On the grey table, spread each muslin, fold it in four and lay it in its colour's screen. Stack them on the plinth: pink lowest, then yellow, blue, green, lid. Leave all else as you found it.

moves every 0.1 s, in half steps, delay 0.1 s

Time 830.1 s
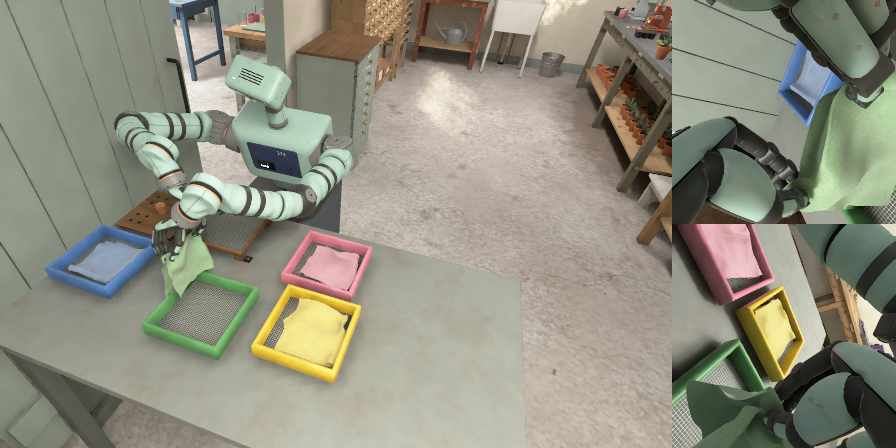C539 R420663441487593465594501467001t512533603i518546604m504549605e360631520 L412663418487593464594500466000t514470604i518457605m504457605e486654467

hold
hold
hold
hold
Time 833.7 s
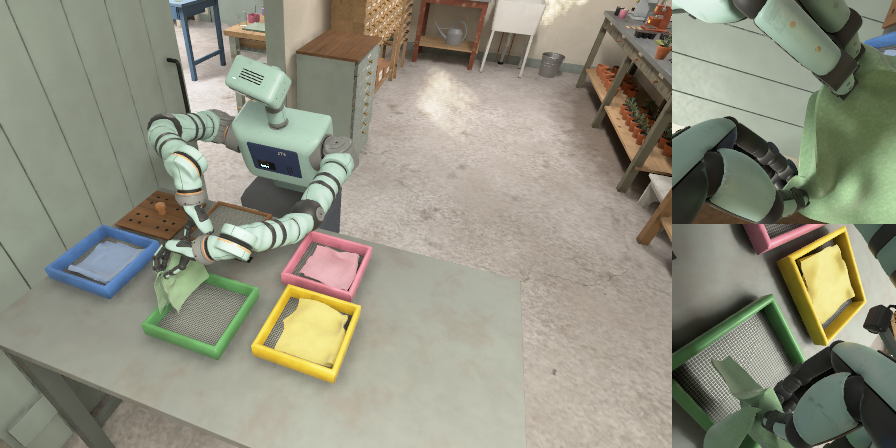C539 R420665430446582483581546463001t513533603i518545604m504548605e389626508 L412665407443578474580545460000t514470604i518457605m504457605e491665465

hold
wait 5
R495500506500500503500 L497500507
R491506508 L491506508500500503500
R487510507500502503500 L488510508502502504500
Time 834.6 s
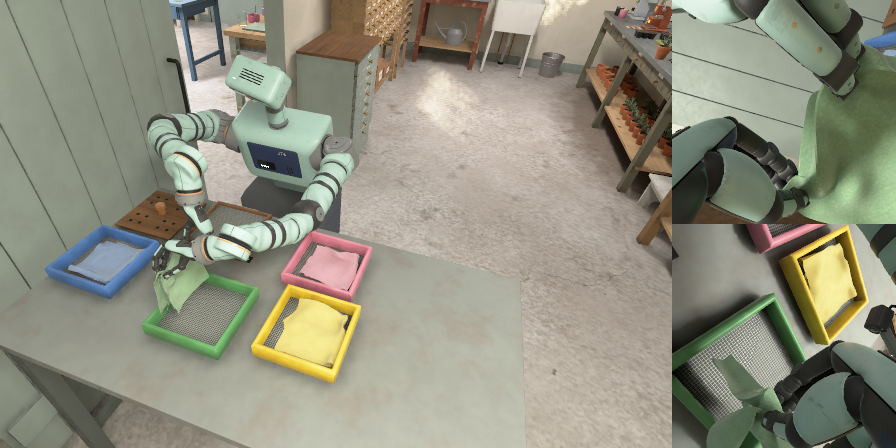C539 R419666431445581483580547463001t513533603i518545604m504548605e389626508 L411666408442577474580546460000t514470604i518457605m504457605e490666465

R484512507502502504500 L485512509502502504500
R482512509502500504500 L484512507501500506500
R482512509502500504500 L485514509501500506500
R485514509502502504500 L487516510
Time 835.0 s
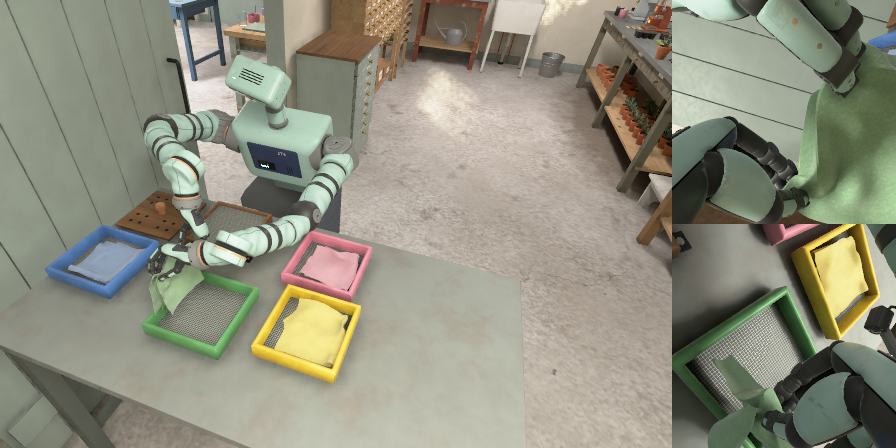C539 R416669432442580484579549463001t513533603i518545604m504548605e386627508 L407669408440576475578549460000t514470604i518457605m504457605e489667466

R489516507500502503500 L491516508500502503500
R493518505500500503500 L495518506
R493520505500500503500e500508497 L495518506500500503500
R495516503 L495514506
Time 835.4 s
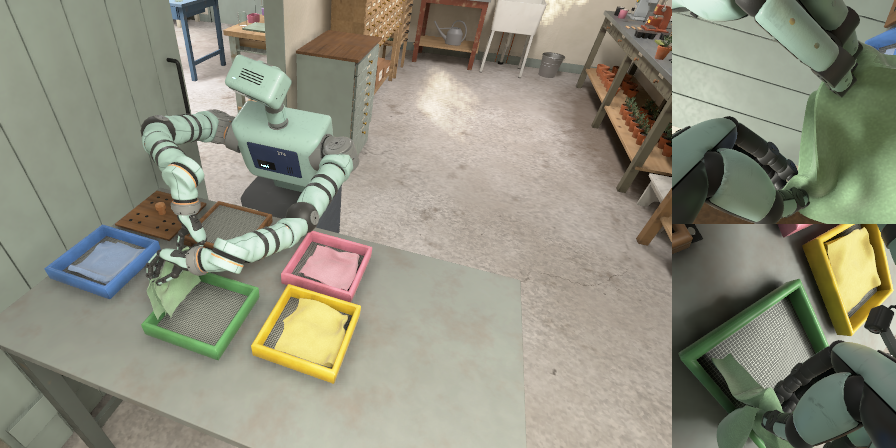C539 R413673432440579485577551462001t513533603i518545604m504548605e384628508 L405674409438575476576550460000t514470604i518457605m504457605e487669467

R497508503 L498510506
R499502504
L503498505500500500500
hold
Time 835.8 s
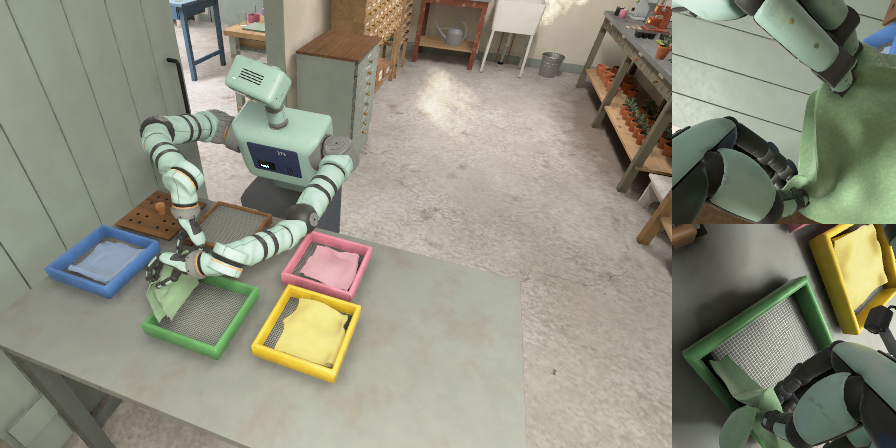C539 R412676432440579485577552462001t513533603i518545604m504548605e384628509 L404676409438575477576551460000t514470604i518457605m504457605e487670468

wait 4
R503500503500500497500 L505500504500500497500
R507504501501500493500 L507502503499498492500
R508506499500498487500 L510504500497496487500
R511506499500498484500 L513506500499496486500
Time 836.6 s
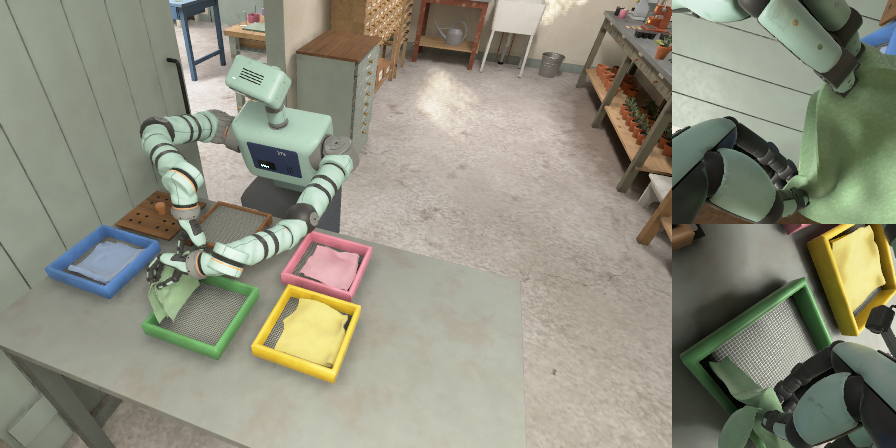C539 R414677432443581485579549463001t513533603i518545604m504548605e383630508 L405677409441577476579548460000t514470604i518457605m504457605e487670467

R514504499501498483500 L516504500497498485500
R517502495500498482500 L518502500497498485500
R518502497498500483500 L521500499498496483500
R518500497498500483500 L521500499498496483500
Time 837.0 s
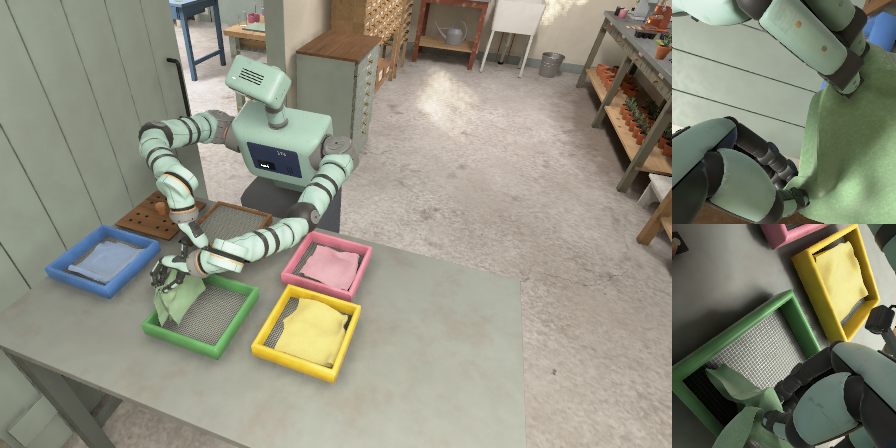C539 R416678431453587485585539464001t513533603i518545604m504548605e382632508 L408678408449582473583539461000t514470604i518457605m504457605e488668467

R517500498500498484500 L518498500497498485500
R517500498500498484500 L517500501497498485500
R514500499499498486500 L516500500497496487500
R510498500499498489500 L512498502498498490500
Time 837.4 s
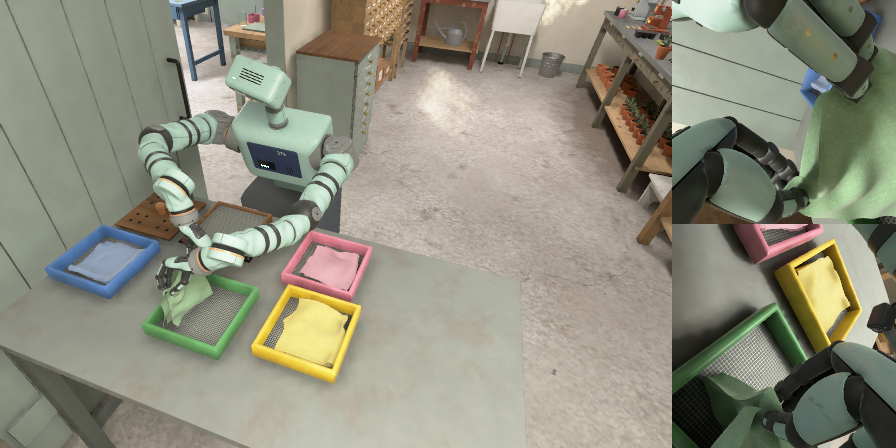C539 R421679429465592484589527465001t513533603i518545604m504548605e381636507 L413679406461587470589527463000t514470604i518457605m504457605e489666466

R504498501 L507496503
R500498503 L503496505
hold
hold
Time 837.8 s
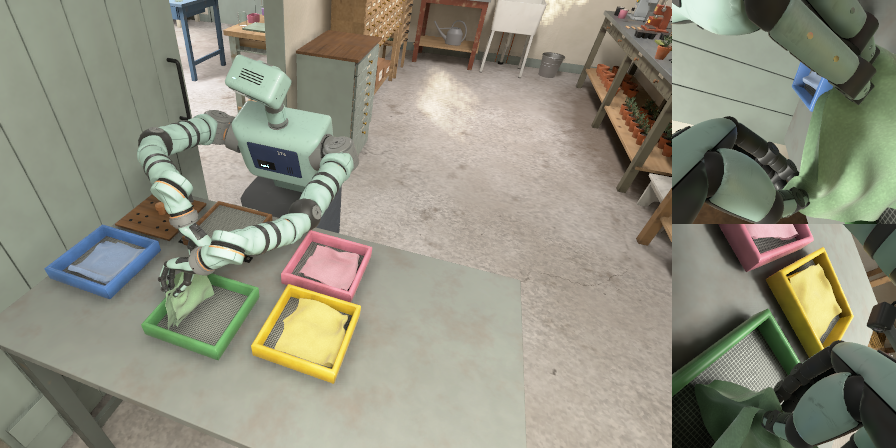C539 R422680429469594483591524465001t513533603i518545604m504548605e381637507 L414680406464588470590524463000t514470604i518457605m504457605e489665466

hold
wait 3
R496494505 L498492506
R495492506 L495486506502500501500
R491488508502502501500 L492482509
